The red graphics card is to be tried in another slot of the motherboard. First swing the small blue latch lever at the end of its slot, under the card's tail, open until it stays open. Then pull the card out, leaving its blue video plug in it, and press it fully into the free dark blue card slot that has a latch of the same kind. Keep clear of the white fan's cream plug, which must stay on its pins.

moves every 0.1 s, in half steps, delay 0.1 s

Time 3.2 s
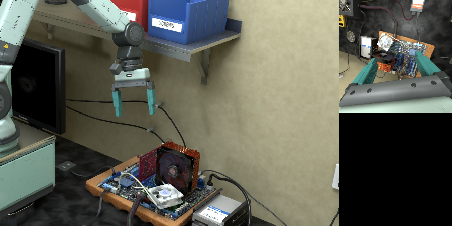C523 R490659630515595473405522523094e421556618

hold
R499502502500496500500
R500504504498488499500
R502506505497480497500
R502508507497472497500
R503510510497466497500
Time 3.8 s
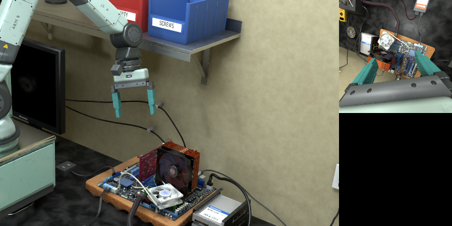C523 R491660630519594473404523513094e421556618

R502510511495464496500
R502512511495462496500
R501512513495462496500
R502510511495462496500
R502510511495462496500
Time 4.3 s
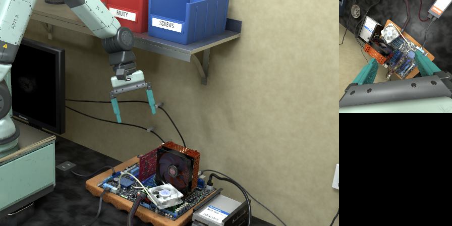C523 R491663633531593478406526479094e419555617

R502510511495464496500
R501512513495464496500
R501512513495462496500
R501512513495462496500
R502510511496464494500
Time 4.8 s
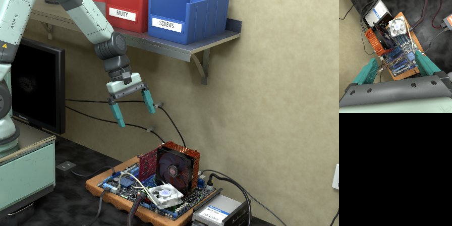C523 R492666637540590486420527447094e418555617

R501510513498462495500
R500512513497462497500
R501512513495464496500
R500512513495464496500
R501510513495464496500
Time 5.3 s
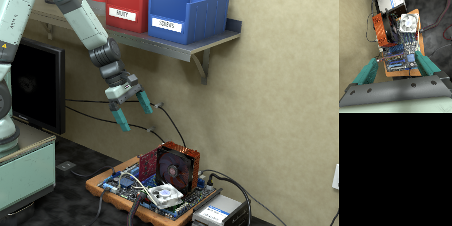C523 R492669640547588497443528423094e418555617

R501510513495462496500
R500512513495462496500
R500510513495466496500
R500510513495468496500
R498510510497470497500
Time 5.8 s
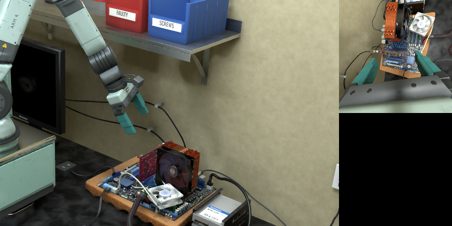C523 R492672644549587509473525407094e419555618

R498512510497468497500
R498512512495464496500e530506458
R500512513496462494500e534508449
R499510515496462494500e533510452
R499510515495462496500
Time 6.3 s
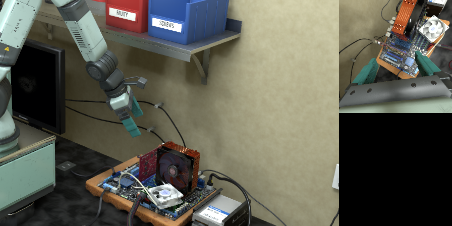C523 R492675646547586520503521402094e425557612

R499510515497462497500
R499512515497462497500
R498514512496462494500
R498518512496462494500
R496520511495462496500e536524460
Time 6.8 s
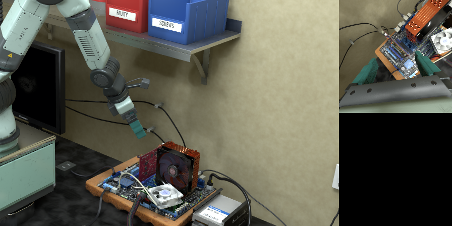C523 R491678650541585532537516408094e433560601

R496522511495462496500
R497522509495462496500
R497524509495462496500
R497524509497464497500
R497526509497464497500
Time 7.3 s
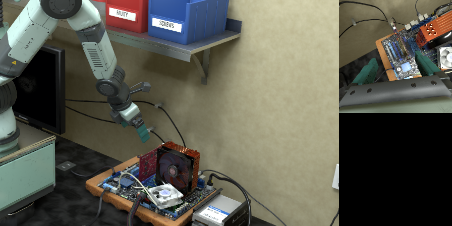C523 R490684653532586541566510426094e442566593

R497524508495468496500
R498518506496476499500
R499512504498484499500
hold
hold
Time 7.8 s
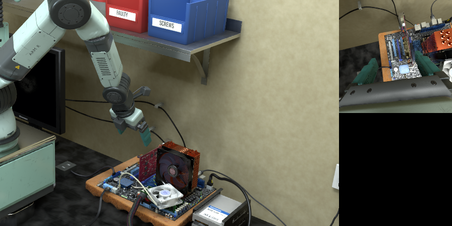C523 R490689654523586545582507443094e448571591

hold
R504516500504500500500
R507536498507500498500
R503560497512502496500e562586425
R500576500517502495500e571622400
R497582503515502495500e567642399
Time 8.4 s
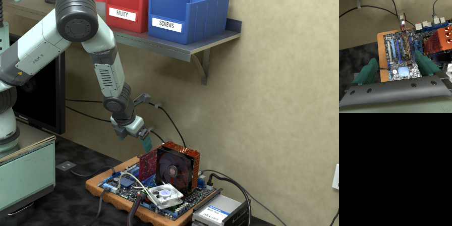C523 R491696654525584549582509443094e456581583

R496580505511502493500e551640419
R495566502508500495500e533618440
R496554500506500496500e519598454
R497540501e512574468
R499532502e506558477
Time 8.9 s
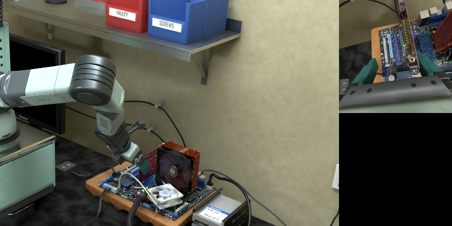C523 R490715655529577556582511443094e467613563

R500524500e504544484
R500518500e502532488
R500514500e501526492
R497512501e501524492
R497512501e499524491
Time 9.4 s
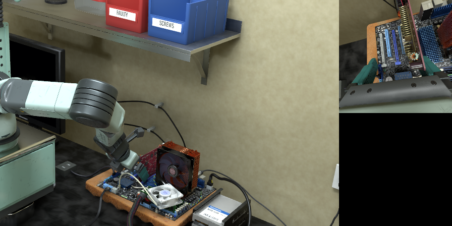C523 R490721655529577556582510443094e468624559

R499512502e501524492
R501510503
hold
hold
hold
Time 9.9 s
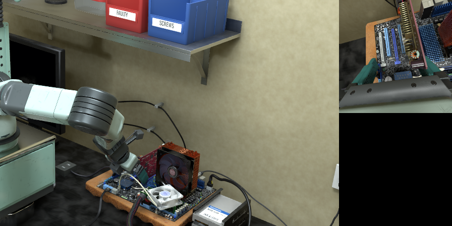C523 R490723655530577556582509443094e468628557

R500484500e496490494
R502464501501500503500e489470494
R503444499497500503500e490430511
R503428499492500505500e488386538
R503414497486498508500e475342568
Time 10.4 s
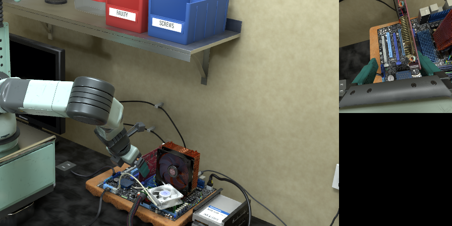C523 R490714655529579554581510443094e467621557

R501406498484498509500e456324590
R499410502484498509500e441326614
R493430506489498507500e430350632
R483448517492500504500e439394612
R468470524493500502500e464448563
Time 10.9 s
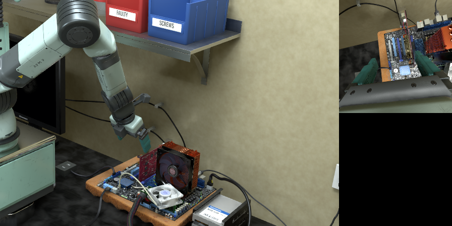C523 R489693655523586545582509443094e455580582

R459496530e504504501
R457516531e537544465
R471538521e559578445
R482556513503500497500e570602443
R494578504506500496500e573630440
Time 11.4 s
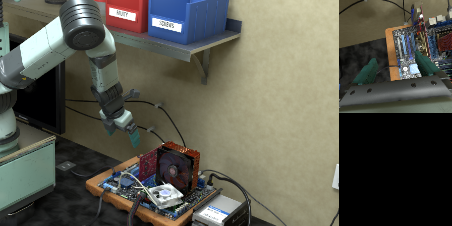C523 R481696662522587543582508443094e457582583

R497592501508502496500
R500588500508502496500
R500576500508500496500
R500556500
R500538500
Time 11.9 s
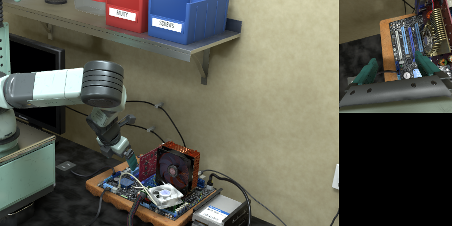C523 R480717662525584549582509443094e472615571

R501524498
R500518500
R500514500
R499514502
R499510502502500501500
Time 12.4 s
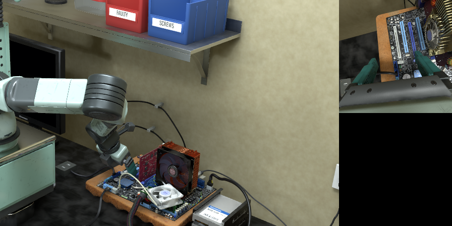C523 R480723662526584548581508443094e474623570

hold
R500500500500500500500
hold
hold
hold
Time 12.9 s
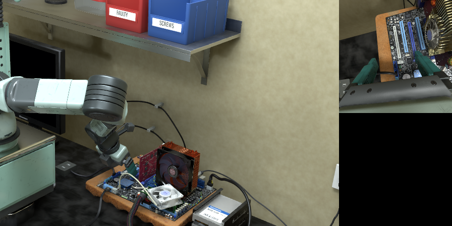C523 R480723662527584548581507442094e474624570

hold
R500484500501500503500
R500464500503498503500
R501446503501498503500
R499434502497498503500
R499420502493500502500
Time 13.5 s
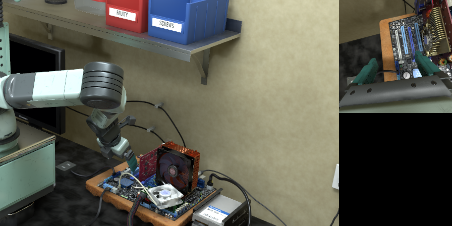C523 R480715662525584549582509443094e472616570

R502410501491500501500
R502416501490500503500
R506430500492498504492
R520450499493498502500e444412560
R532470499494500500482e458440561
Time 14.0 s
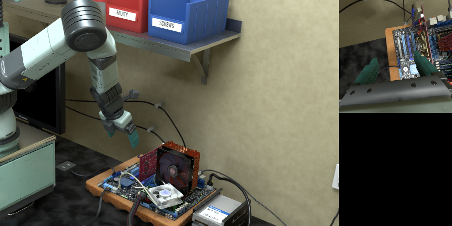C523 R481694662523588542582506443086e458583584

R552490498494500498500e474462569
R571500499495500496483e499492542
R580506498495500496500e531532490
R578510497496500500492e545554459
R562510495496500500500e537548463
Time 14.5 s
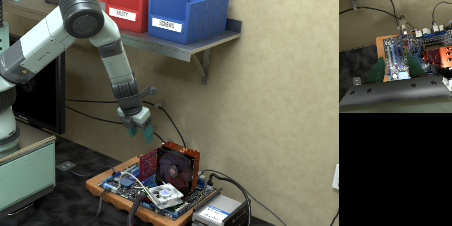C523 R497693662524589538582502443049e455577594

R544506497496500499500e525534479
R522502498
hold
hold
hold
R502520505500500500497
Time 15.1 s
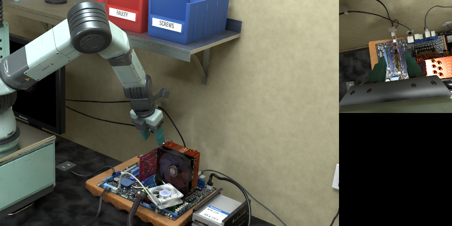C523 R505694661524590536582501443049e461585588

R505544510498500499494
R508566514
R510576514498500499496
R507574509
R503562503
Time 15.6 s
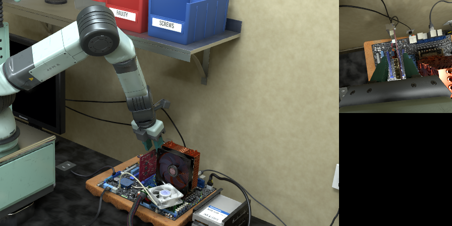C523 R507706663525590535582500443039e466590598

R502542501
R502526501
R502512501
R501504498500502500497
hold
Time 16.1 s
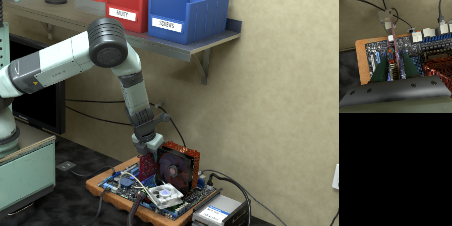C523 R507716664525590535582500443039e471597600

R500502500500500500500
R502502501503500499462
hold
hold
hold
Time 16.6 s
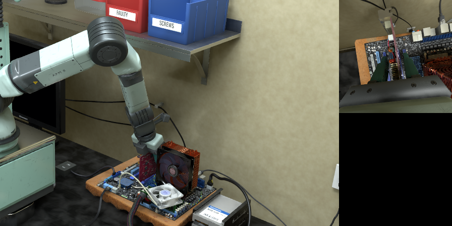C523 R507716664524591534582500443038e471597601

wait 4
R502498501501500498500
R502496501
R502492501
R502488501
R502484501
R502478501
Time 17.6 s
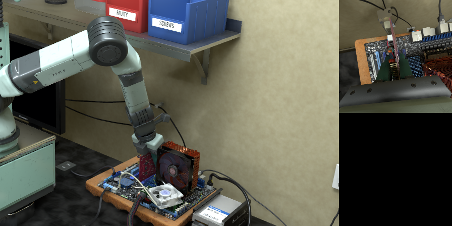C523 R507716664524591534582500442022e471597601

R501474503
R500476500501500496500
R500486500
R503486499
hold
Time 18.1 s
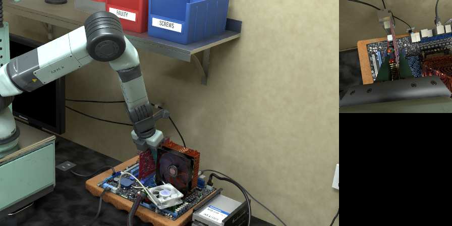C523 R507713664525591534582499442022e469594602

R504490500505500498500
R506492502
hold
R503492503
R493492508
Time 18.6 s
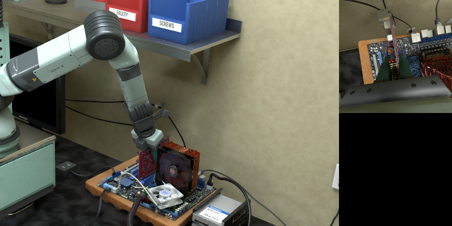C523 R507713664525590535582500442022e469593602

R482492515503500499500
R473492520
R471488521503500499500
R474490518
R484496515
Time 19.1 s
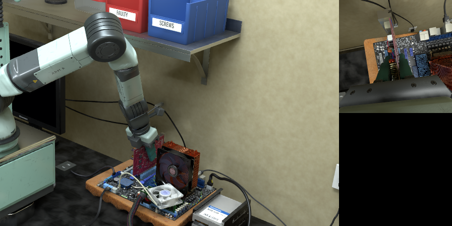C523 R501712667524591534581500442022e469594601

R490502509
R493504506
hold
R500498500503498499500
R500496500
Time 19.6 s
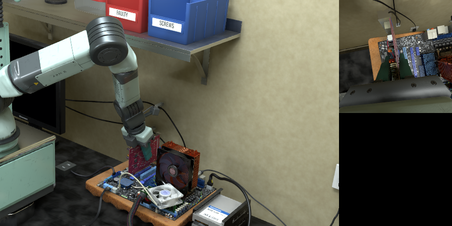C523 R498714670525591534581500442022e471597600

hold
hold
R502498501
R503500499
R503502499
hold
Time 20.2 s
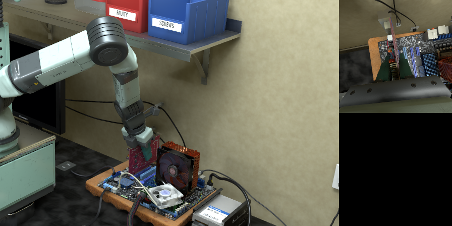C523 R498714670524591534582500442022e471597601

R499500502
hold
R497500501
R497502501
R497502503
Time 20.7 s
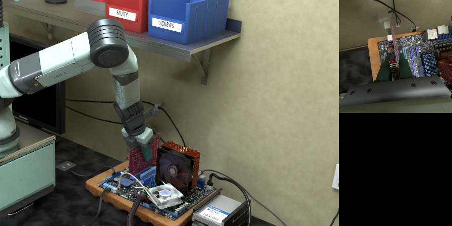C523 R498714670525591534582500442022e471598600

hold
R497504501504498501500
R500504500
R500506500
R500506500
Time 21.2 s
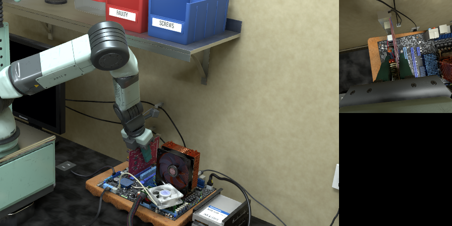C523 R498715670525590535582500442022e472599599

R500506500
R500506500
R500508500
hold
R500504500
R500502500
R500500500
R500498500
hold
hold
R500496500500500500500
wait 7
R500500500500500500523
hold
hold
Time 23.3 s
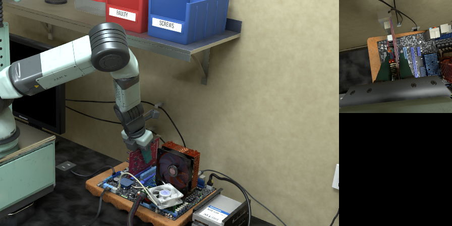C523 R498716670524590536582501443022e472600599

hold
hold
hold
R499498497500500500540
R494488493501500498540
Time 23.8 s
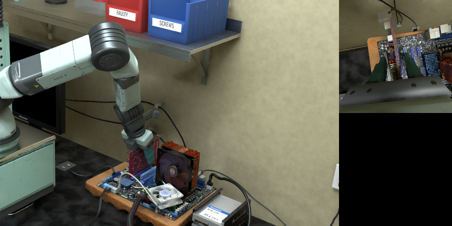C523 R498716670524590535582501443045e472600599

R489480490503500497535
R481480482508500495500
R470488478513500494500
R459498472518500492500
R455504471522500491500
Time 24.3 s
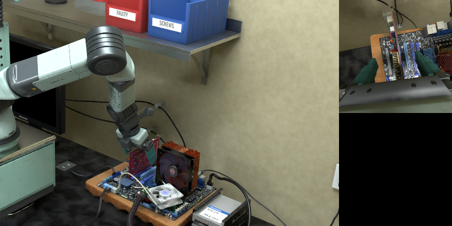C523 R494712666527588540582501443094e471601588

R458514474522500491500
R465522480521500491500
R473526486518502492500e486614416
R484526492515502493500e481610429
R491526495511500493500e481596448
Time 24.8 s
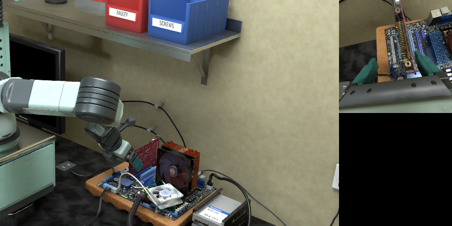C523 R484716660534576555582505442094e470626561

R495524496507500494500e483576464
R498516499503500497500e489542483
Re498514495
hold
hold
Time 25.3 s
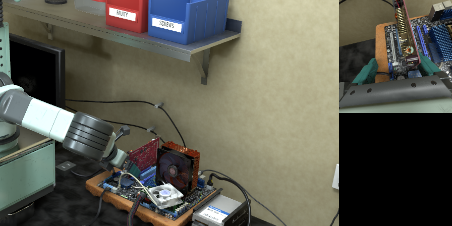C523 R483721660537572559582505443094e466642552

R500506500e497512497
R498512499e494526493
R497514501e493532491
R497512501e494530493
R492508504e495528496
R489504507e494526498
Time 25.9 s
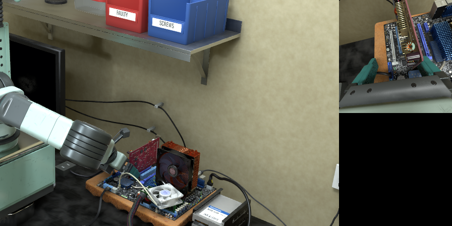C523 R483723660537572559582505443094e465648551

R491498507e496520499
R491494507e497516497
R490490509e498506499
R492490510
R497490508
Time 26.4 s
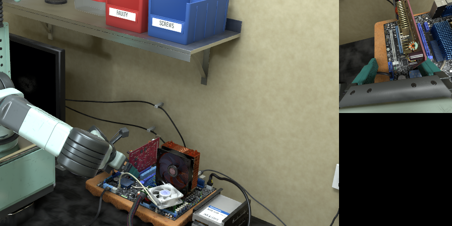C523 R482723660538572558581504442094e464652550

R503488503
hold
hold
R502500501
hold
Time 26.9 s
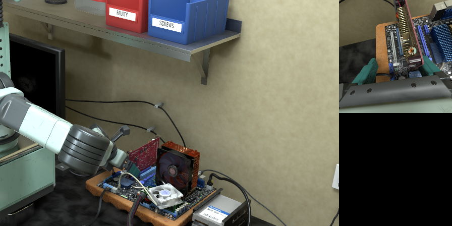C523 R483721661537572559582505443094e464650550

R503498499
R503486499497500503500
R505472498491500507500
R508456496486500510500
R511444493484498509500
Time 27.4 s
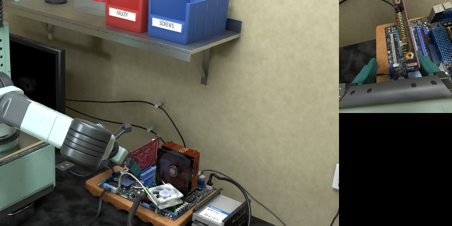C523 R483719660536574557582505442094e466643552

R512430492485498507500e500368534
R512418490485500505500e484362532
R513412488485500505500e468352539
R515408488485500505500e453344547
R513412488487500506500e441356549
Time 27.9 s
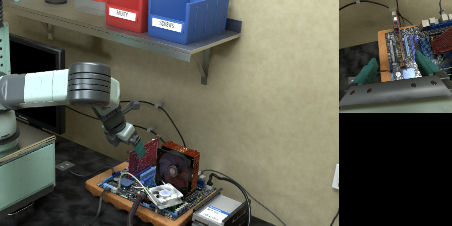C523 R486700658530583546582502442094e464608561

R512418490487500506500e438384541
R512434492490500505500
R507450494492500504500
R501474496
hold
